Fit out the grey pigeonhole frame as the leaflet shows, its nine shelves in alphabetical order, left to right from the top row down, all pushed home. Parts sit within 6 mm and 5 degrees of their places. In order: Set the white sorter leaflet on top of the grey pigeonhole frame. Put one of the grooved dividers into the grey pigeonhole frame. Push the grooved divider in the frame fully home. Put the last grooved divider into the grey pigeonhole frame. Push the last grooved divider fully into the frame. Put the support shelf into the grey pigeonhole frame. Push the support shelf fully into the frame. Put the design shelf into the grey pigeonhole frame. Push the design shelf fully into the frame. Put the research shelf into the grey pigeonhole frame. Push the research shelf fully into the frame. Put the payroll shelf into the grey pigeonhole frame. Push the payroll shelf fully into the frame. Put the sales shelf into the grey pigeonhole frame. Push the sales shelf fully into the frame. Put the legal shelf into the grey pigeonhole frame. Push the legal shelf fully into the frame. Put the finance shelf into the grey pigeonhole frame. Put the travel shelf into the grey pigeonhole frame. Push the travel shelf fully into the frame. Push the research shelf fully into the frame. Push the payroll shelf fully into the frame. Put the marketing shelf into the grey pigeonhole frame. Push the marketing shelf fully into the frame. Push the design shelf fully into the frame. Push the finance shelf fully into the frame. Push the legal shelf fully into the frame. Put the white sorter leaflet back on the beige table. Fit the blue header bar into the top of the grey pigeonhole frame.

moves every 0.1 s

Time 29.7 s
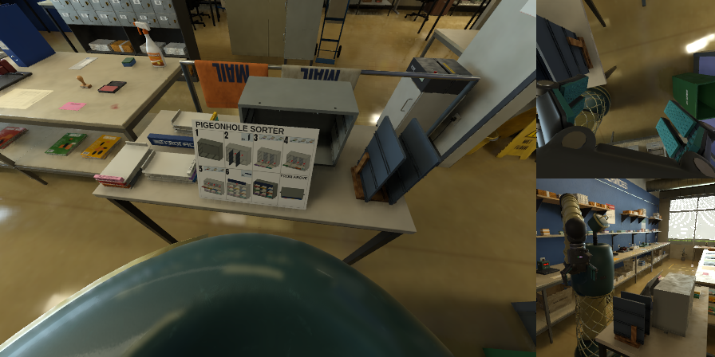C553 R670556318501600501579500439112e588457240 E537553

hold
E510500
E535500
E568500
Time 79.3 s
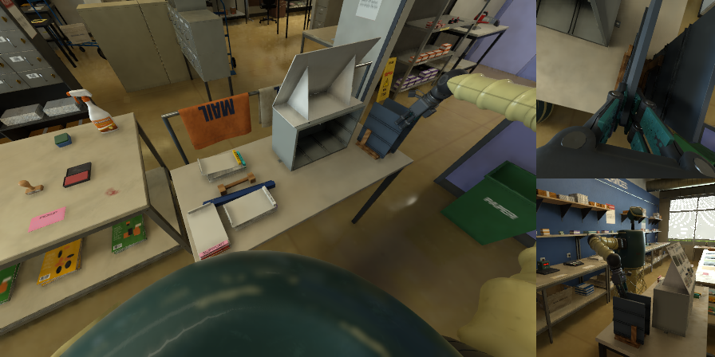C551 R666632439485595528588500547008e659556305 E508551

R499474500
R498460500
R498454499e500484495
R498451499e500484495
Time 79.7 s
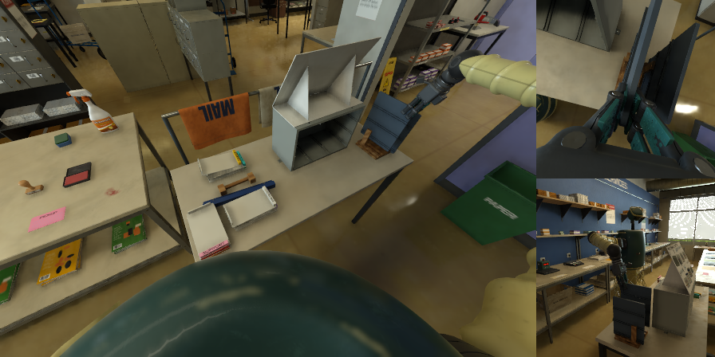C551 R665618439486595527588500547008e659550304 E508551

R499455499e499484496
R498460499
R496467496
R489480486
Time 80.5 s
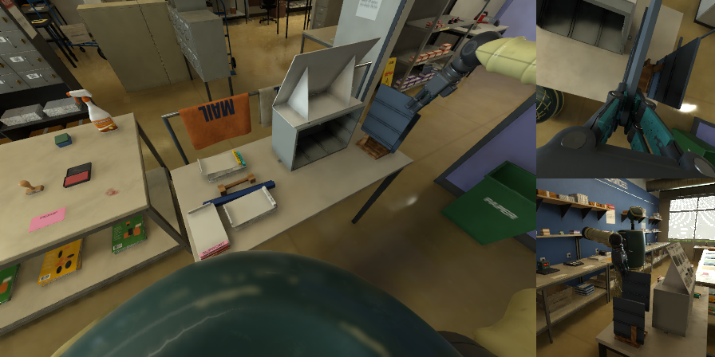C551 R653604423486595528588499547008e666540289 E508551

R465517464
R464517466e514505474
R464518467e513507476
R464519468
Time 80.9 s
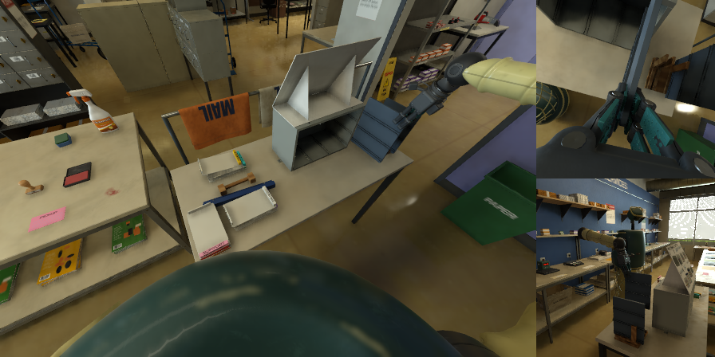C551 R638612408486595528588499547008e672541277 E508551

R463518469
R461518469
R460518470501500501500e506505488
R460516471e505506491
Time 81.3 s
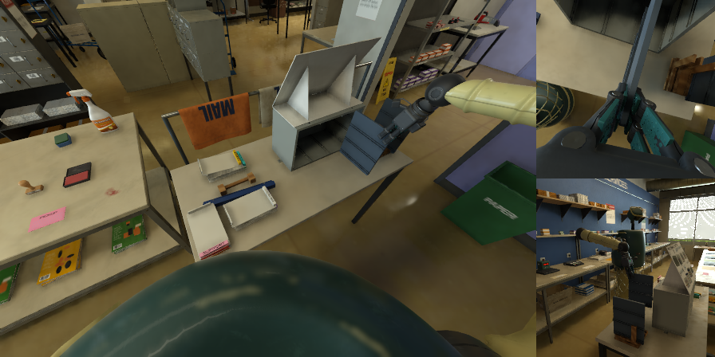C551 R621621395486595529588499547008e675542271 E508551

R460517472e502503496
R458517475e500501501
R456516478
R455515482
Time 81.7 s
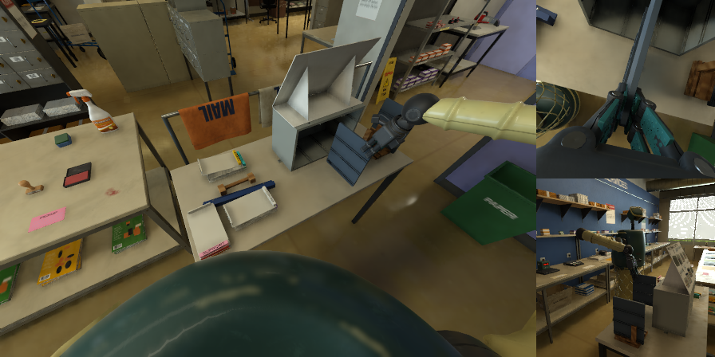C551 R604628386486595529588499547008e675542271 E508551

R457513488
R466509498e491497519
R476504507
R487502509
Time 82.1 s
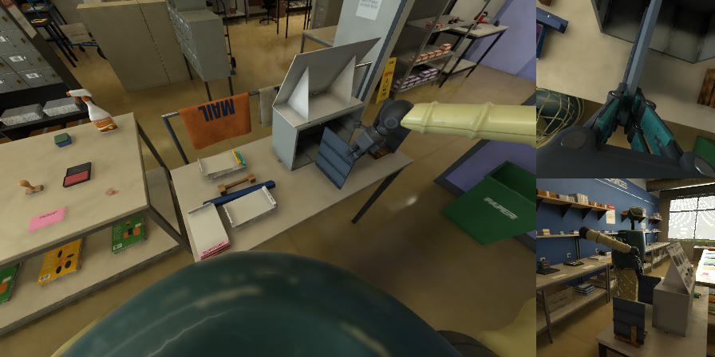C551 R589633385486595528588500547008e670540280 E508551

R493499508
R496498505
R498498503
R499498502501500501500
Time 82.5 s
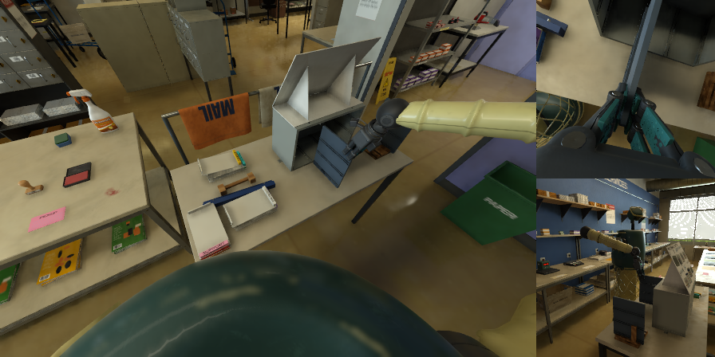C551 R588633387485595528588500547008e669539284 E508551

hold
hold
hold
R497499503501500501500
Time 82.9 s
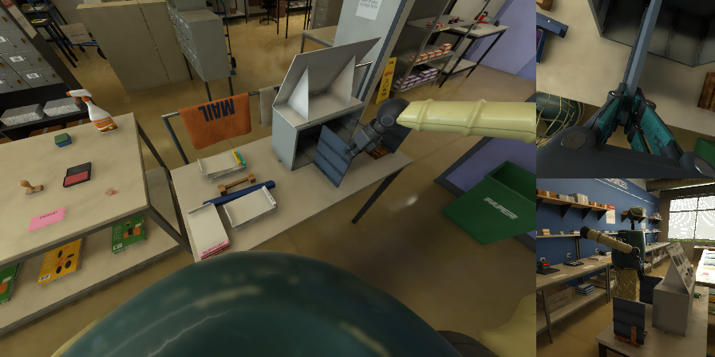C551 R588633388485595528588500547008e669539284 E508551

R496499507
R495499509
R495499509
R494498508
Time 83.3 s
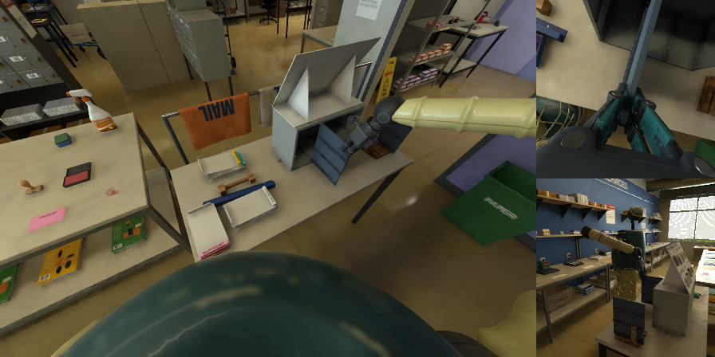C551 R586633392484595528588501547008e667538287 E508551

R495498507
R497498505
hold
hold
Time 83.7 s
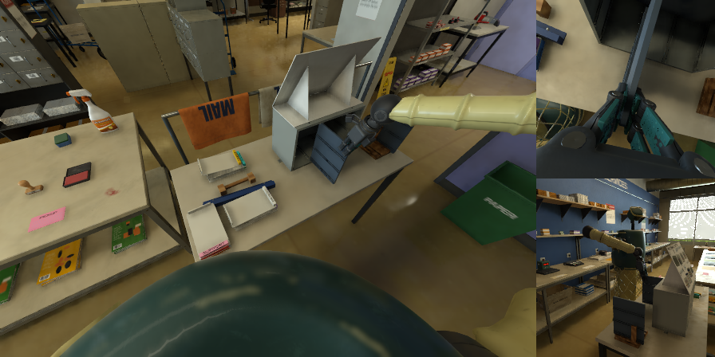C551 R585633393484595528588501547008e665538289 E508551

hold
R493498510
R487498522e487499520
R482499532e482502528
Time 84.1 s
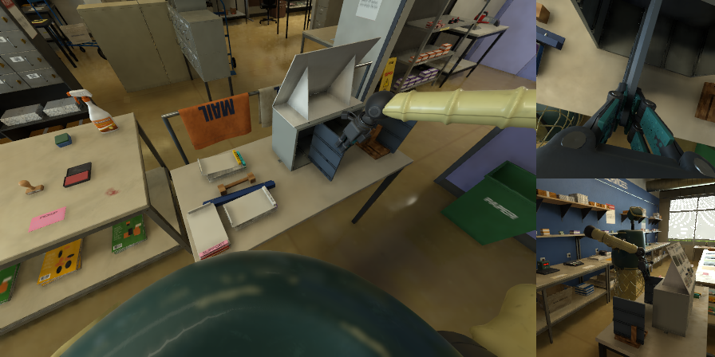C551 R581632400484595528588501547008e662537294 E508551

R479499536e479501530
R479498537e476501532
R479498535
R483498529
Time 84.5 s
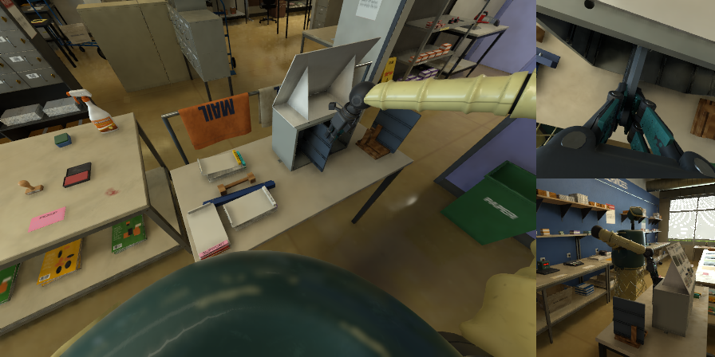C551 R573632416484595528588501547008e652537308 E508551

R487499521
R492498514
R495498508
R496498505
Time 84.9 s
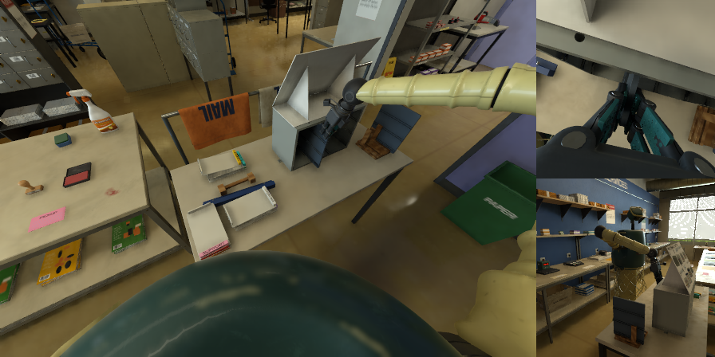C551 R570633422484595528588501547008e646538314 E508551

R497499503500500500516
R498499501
hold
hold
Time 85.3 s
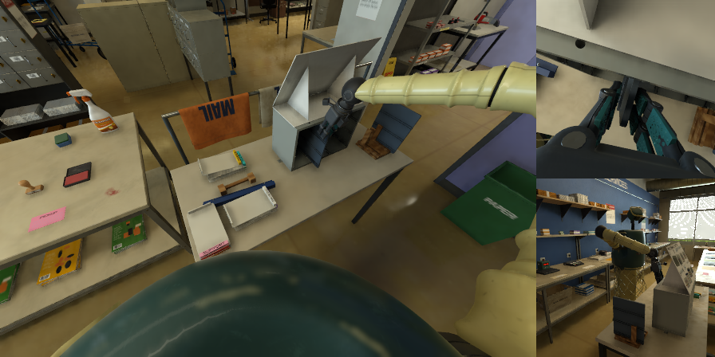C551 R569632422484595528588501547024e646538315 E508551

R501500498501500500500
R506501490e510503491
R511502481501500500500
R516503473502500501500
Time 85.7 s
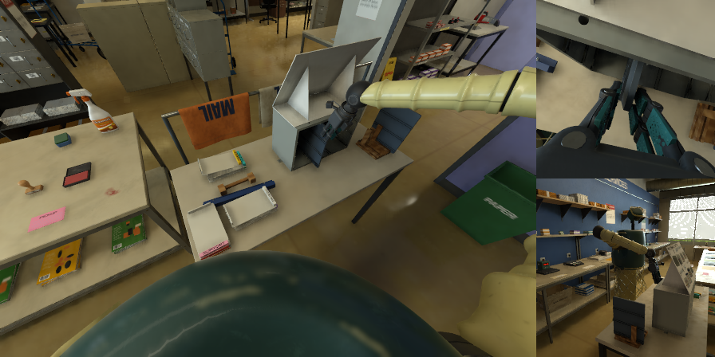C551 R572633418484594529588500547024e650538311 E508551

R518503470502500501500
R517503479
R514502493
R507501505e503505499
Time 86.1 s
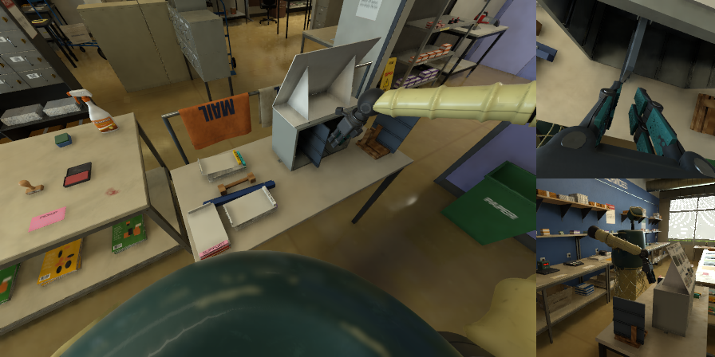C551 R580634410483594531588500547024e657538302 E508551

R499500514
R491500522
R485500527
R484500527e482504522
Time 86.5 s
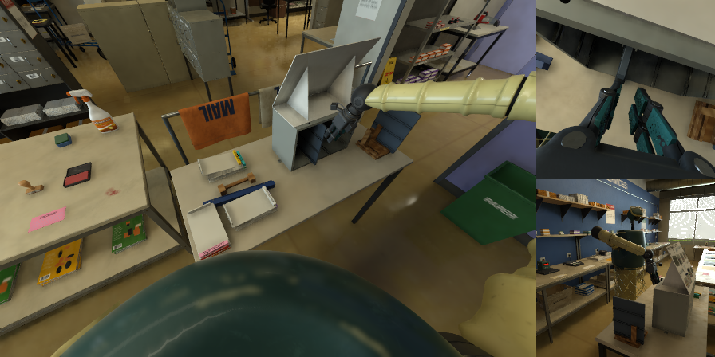C551 R577634418483594530588500547024e652539309 E508551

R486499523
R491499516
R494498511
R496499506
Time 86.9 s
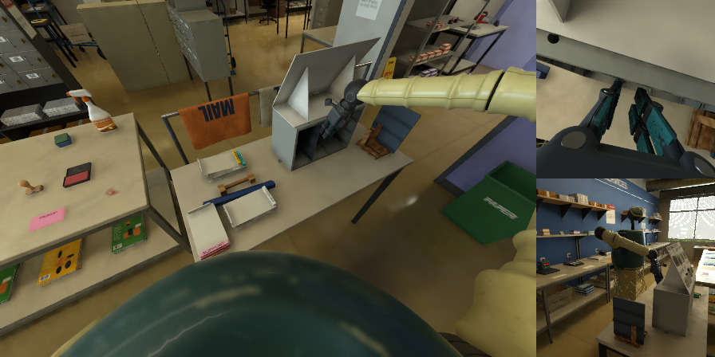C551 R572634426484594530588500547024e646540315 E508551

hold
hold
hold
R504496492
R510491481499500499500
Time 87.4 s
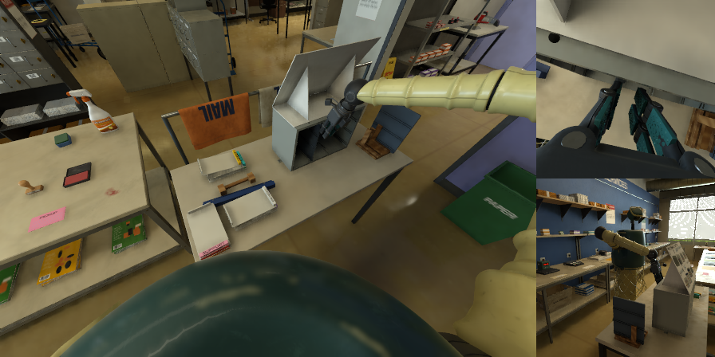C552 R573634425484594530588500547024e647539314 E508551

R516490469493500496500e511490484
R519490462487500493500e506489488
R520492462484500491500e503487490
R519492464484500491500e501487493
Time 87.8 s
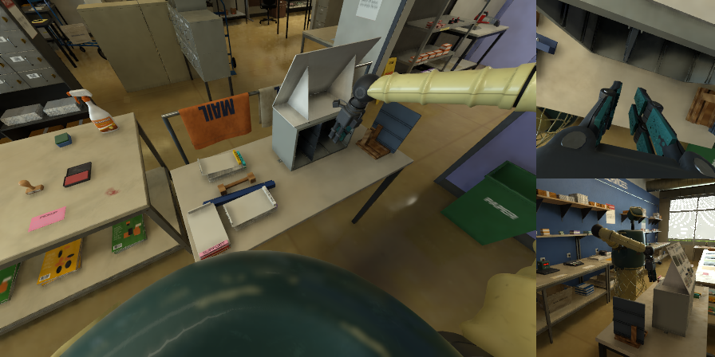C551 R580630412490598518588500547024e650534308 E508551

R515493470487500493500
R511495478490500495500
R506498488
hold
